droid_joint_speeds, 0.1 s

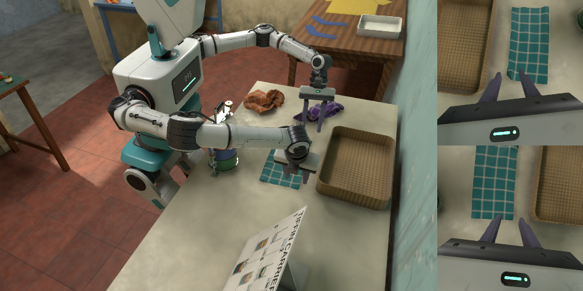R joints 107 23 -123 67 -47 61 -58, 585 -104 66, 3 35 -94, 100 -5 1, 50. L joints 93 40 -98 71 116 -70 -51, 582 175 68, 5 -44 -90, -98 -21 5, 50. Torso joints 289. Base. Camera 661 -837 855, -33 67 -66, 92 39 -6

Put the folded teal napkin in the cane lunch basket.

[0.13, 0.25, 0.08, 0.19, 0.07, 0.04, 0.03, 0.61, 0.23, 0.06, -0.09, 0.28, -0.16, -0.02, 0.89, 0.64, 0.005, 0.000, 0.000, 0.00]
